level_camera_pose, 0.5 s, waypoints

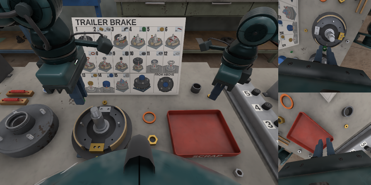R 241 326 284, 0 100 -1, 57 1 82, 13. L -149 265 222, -1 100 -1, -1 -1 -100, 15. Base. Camera 452, 0 75 66, 100 0 0
R560581321500600499557501582013 L463566305499600499499499400015 B500500500

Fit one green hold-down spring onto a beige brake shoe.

R560581321500600499557500582013 L483573301501600501500501400011
